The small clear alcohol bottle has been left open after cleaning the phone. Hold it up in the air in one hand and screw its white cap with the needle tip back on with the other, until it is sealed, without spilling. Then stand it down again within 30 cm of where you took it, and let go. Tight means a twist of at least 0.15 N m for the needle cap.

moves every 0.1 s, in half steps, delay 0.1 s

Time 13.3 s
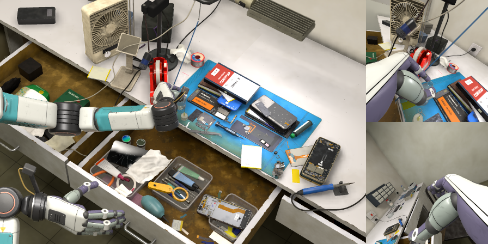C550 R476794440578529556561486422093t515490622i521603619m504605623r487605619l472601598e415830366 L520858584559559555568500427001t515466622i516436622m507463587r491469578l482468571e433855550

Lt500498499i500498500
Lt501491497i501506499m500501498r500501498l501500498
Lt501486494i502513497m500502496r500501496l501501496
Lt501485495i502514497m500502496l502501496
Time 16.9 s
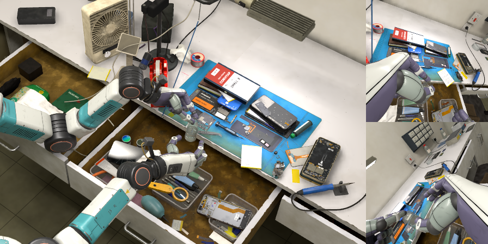C550 R527840521523529593596509474050t515515622i521580623m504580623r488581620l472582606e437829420 L529838540562555445454468417000t515463623i516437622m507468570r492471564l483469556e428863543

R515524556e501478574 L505496485494516500500
R511520544e496490564
R508514532e493494552 L499498497
R505506516
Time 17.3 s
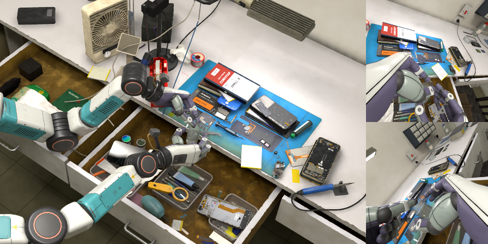C550 R530845532523529593596509474050t515515622i521580623m504580623r488581620l472582606e438823436 L530838537557553437447466423000t515463623i516437622m507468570r492471564l483469556e429862543

hold
hold
hold
R498500499t500501500i500499500m500498500r500498500l500498500
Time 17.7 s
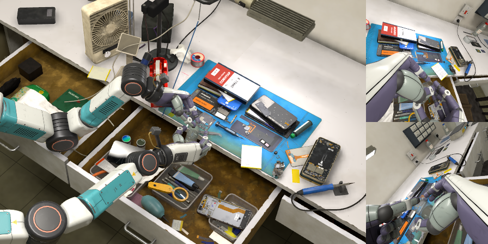C550 R530846533523529593596509473050t515515622i521580623m504580623r488581620l472582606e437823440 L529838537557553437447466423000t515463623i516437622m507468570r492471564l483469556e429862543

Rt500505500i500495500m500495500r500495500l500495501
Rm500495500l500496501
R496498499i500496500m500495500r500495500l500499500
Ri500494500m500495500r500494500l500497500
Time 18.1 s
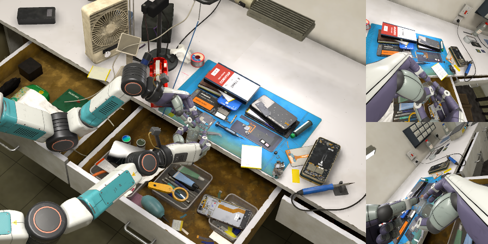C550 R530846533523529593596509473042t515519622i521576623m504576623r488577620l472578607e437823439 L529838537557553437447466423000t515463623i516437622m507468570r492471564l483469556e429862543

R499498497t500501500i500494500m500495500r500494500l500495501
Rt500503500i500494500m500495500r500494500
Rt500504500i500494500m500495500r500494500l500494500
Rt500505500i500494500m500495500r500494500
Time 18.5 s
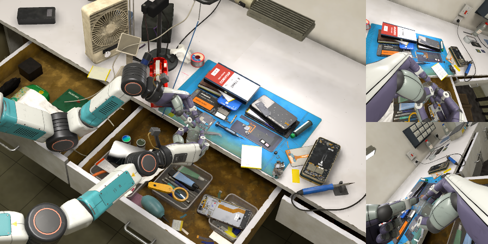C550 R530846533523529593596509473034t515521622i521569623m504570623r488570620l472573608e437824439 L529838537557553437447466423000t515463623i516437622m507468570r492471564l483469556e429862543

Rt500499500m500494500r500494500l500496500
Rt501513497i500493499m500497499r500497499l500495500
Rt502526492i499488497m500495498r500496499l500495500
R497498501t503536486i499483495m500493497r500495499
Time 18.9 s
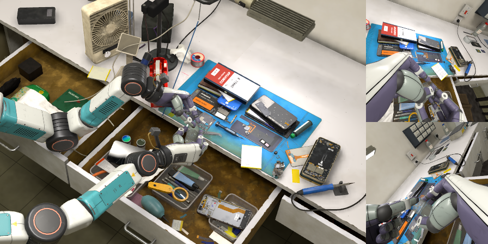C550 R530846533523529593596509473031t516521622i521566623m504566623r487565620l472567608e437824439 L529838537557553437447466423000t515463623i516437622m507468570r492471564l483469556e429862543

R497496501m500492497r500495499
Rt502534487i500480494m501490496r501494498l500497500
Rt502532488i500479494m501489496r501493498
hold
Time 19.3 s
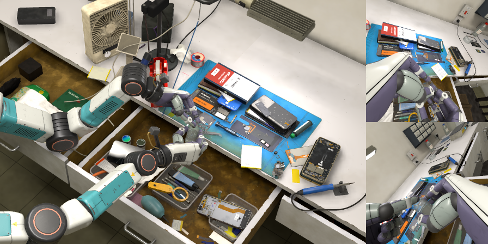C550 R530846533523529593596509473027t516524622i521566623m504566623r487565620l472563608e437824439 L530838537557553437447466423000t515463623i516437622m507468570r492471564l483469556e429862543

Rr500494498
Lt500491497i501506499r500500499
L500500500501502498500t501500500i500499500r500501500
Lt500501500r499500500
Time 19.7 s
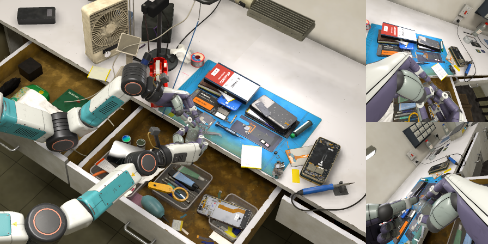C550 R530846533523529593596509473027t516524622i522566623m504566623r487565620l472562608e437824438 L529838537557553437447466423000t515463623i516437622m507468570r492471564l483469556e429862543

L500500500500500500500r500499500
Lt500501500i500499500r500499500
hold
L498500499t499505499i499495500m500500501
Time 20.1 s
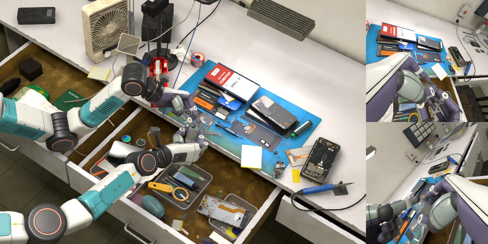C550 R530846533523529593596509473027t516524622i522566623m504566623r487565620l472562608e437824438 L530838537557553437446466423000t516465623i516436623m507468570r492471565l483469557e429862543

Lt499511499i499492501m500500503r499500503l499499504
L496492505t499513499i499490500m500498511l499500506
L491480514t500511499i500490500m500499508r499499510l500500510
Rt501533487m500491497r501495499 L487470521t500506500i500495500m500499508l500500506
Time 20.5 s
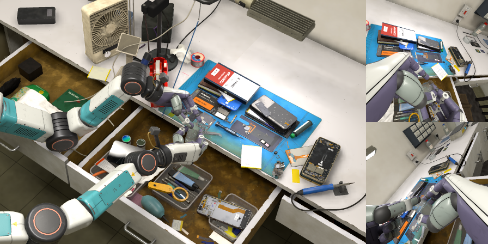C550 R530846533523529593596509473027t516524622i522566623m504566623r487565619l472562608e437824439 L529837538557553437446466423014t515476622i515427623m507467576r492471568l482468561e429862543

L486468523i500499500m500499506r500498505l501500506
L487470521i500502500r500499503l500500504
L487474519r500499503l500499504
L491480514m500499503
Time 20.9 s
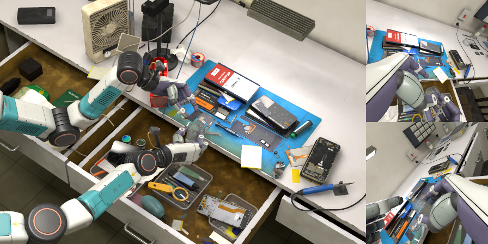C550 R530846533523529593596509473027t516524622i522566623m504566623r487565620l472562608e437824439 L526831542557553437446466423020t515480622i515424623m507466583r492469576l482469568e430860546

Lm500499502l500499502
hold
Lm499498501
hold
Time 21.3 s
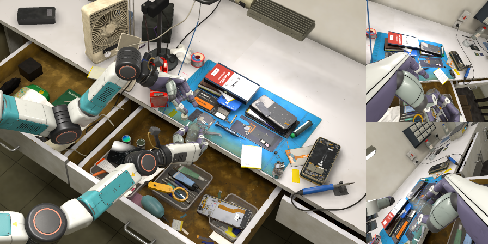C550 R530846533523529593596509473027t516524622i522566623m504566623r487565620l472562608e437824439 L525829544557553437446466423020t515480622i515425623m507465586r491469578l482468570e431859547

Lm500499501
Lt500503501i501495500m500498504
Lt500512502i501486499m499488520
Lt500522501i504477497m498462534
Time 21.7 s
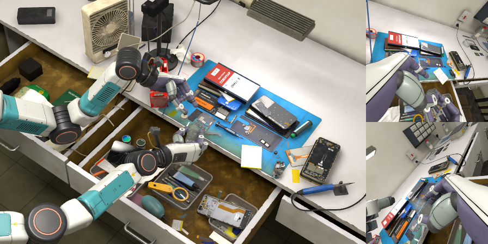C550 R530846533523529593596509473027t516524622i522566623m504566623r487565620l472562608e437824439 L525829544557553437446466423024t515482623i516423623m506463589r491469578l482468570e431859547

Lt500526499i505477496m499444532
Li504484496m500450517
Li505492498m502467503
Lt500504499m502482499
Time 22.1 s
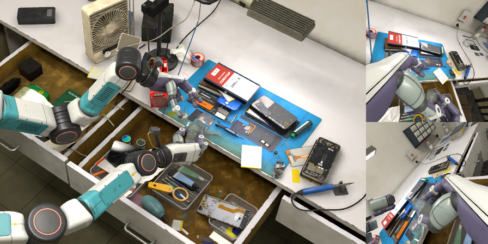C550 R530846533523529593596509473027t516524622i522566623m504566623r487565620l472562608e437824438 L525829544557553437446466423090t515508623i520398619m505408624r491469578l482468570e431859547

hold
L499498502502500501500t500499500i501502501m500503500
L499502510508506503500t500495500i500505502m500510500
Rr501493498 L500506519517514506500t500491500i500508502m500512500
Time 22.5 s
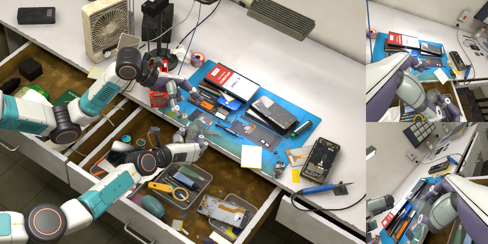C550 R530846533523529593596509473027t516524622i522566623m504566623r487565620l472562608e437824438 L525829544556554437446467423093t515509622i524397619m506399623r491469578l482468570e431858548

L501510530525522506500t500489500i500509503m500511500
L501512536531528508500t500489500i500510502m500510500
L499514540535530510500t500489500m500511500
L499514540535530508500t500489500i500508501m500511500
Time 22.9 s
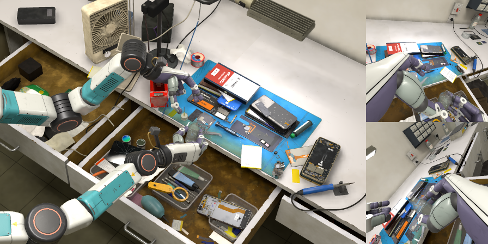C550 R530846533523529593596509473027t516524622i522566623m504566623r488565620l472562608e437824438 L525832551542569441434478428071t515497622i523408622m506413623r491469578l482468570e430854556

L502514539535530508500t500491500i500508501m500512500
L502516539535530508500t500493500i500510500m500510500
R495500496499496496500 L500516538535528510500t500494500i500511500m500505500
R491500495499494489500 L498516537535530510500t500494500i500509500m500503500
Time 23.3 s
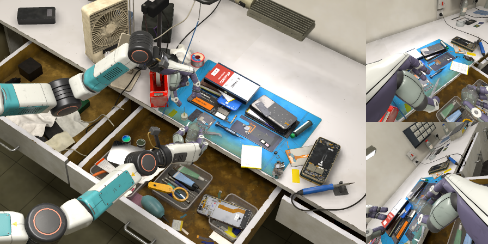C550 R530846533523529593596509474027t516524622i522566623m504566623r488565620l472562608e437824438 L525837560524586455420491441048t515486622i523419623m506426623r491469578l482468570e429847565

R489498490501490485500 L499522534535530508500t500493500i500504500
R485498489499488485500 L500534532535530508500t500493500i500505500
R485498489499488483500 L500546525535528508500t500501499i500503499m500503499
R484500491499488483500 L499552521534526507500t500501500i500502500m500501500
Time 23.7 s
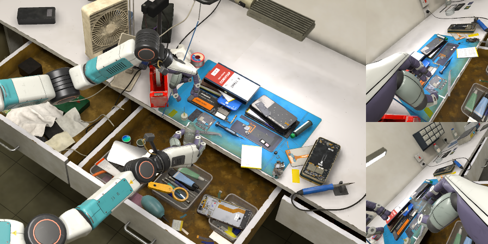C550 R527845531519527594598498481027t516524622i522566623m504566623r488565620l472562608e437827434 L524844568509597476409499460036t515478622i523427623m506428623r491469578l482468570e428842571

R484500491499488483500 L501552517529524508500t500498500i500501500
R485498489499488483500 L500546513523520506500t500494499i500501500m500501500
R485498489499488483500 L499536510520516504500t500499500i501500500m500499500
R485498489499488483500 L499526508514512503500t500499500
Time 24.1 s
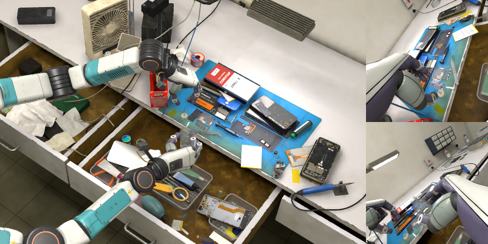C550 R523845529514526596598485490027t516524622i522566623m504566623r488565620l472562608e435832429 L524855572501600495403500476032t515476622i523429623m506430623r491469578l482468570e425842574

R484498491499488483500 L499514504508506503500
R487498489499488483500 L499504502502502501500
R487500489499490483500 Li499500500
R486500491501490485500
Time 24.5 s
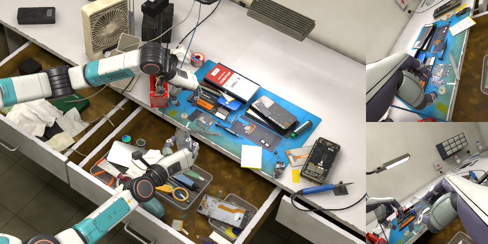C550 R520845526508525597596472499027t516524622i522566623m504566623r488565620l472562608e434835426 L524858574500600500402500480034t515477622i524428623m506428623r491469578l482468570e425842574

R489498494501492490500
R494498494501494492500
hold
hold
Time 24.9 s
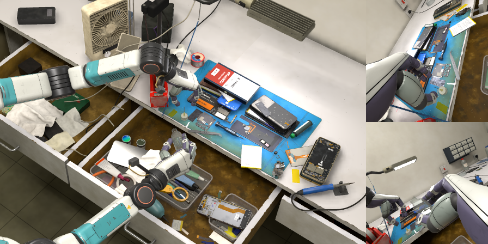C550 R518845525505524597593465504027t516524622i522566623m504566623r488565620l472562608e433837424 L524858574500600500402500480033t515477622i523428623m506428623r491469578l482468570e425842574

hold
hold
hold
L498498499
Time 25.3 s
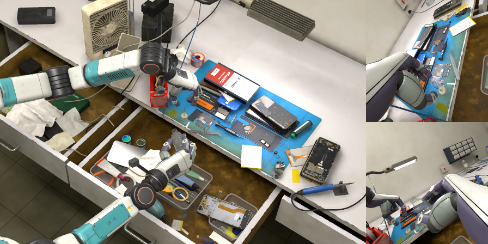C550 R518845525505524597594465504027t516524622i522566623m504566623r488565620l472562608e433837424 L524858574500600500402500480033t515477622i523428623m506428623r491469578l482468570e425842574

hold
hold
hold
L501514498
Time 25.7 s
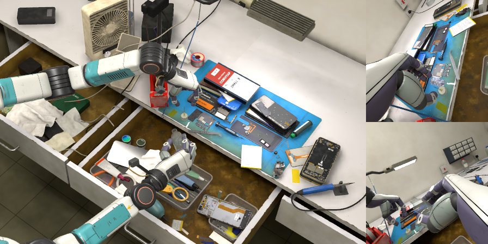C550 R518845525505524597594465504027t516524622i522566623m504566623r488565620l472562608e433837424 L524858573500600500402500480033t515477622i523428623m506428623r491469578l482468570e425842574

L501528498
L501536496
L501534498
L499534497
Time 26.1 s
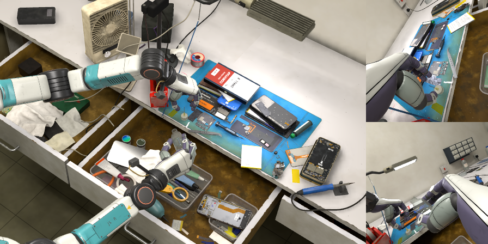C550 R518845525505524597594465504027t516524622i522566623m504566623r488565620l472562608e433837424 L524864573500600500402500480033t515477622i523428623m506428623r491469578l482468570e424844574

L498532499
L500530500
L500526500
L498518499
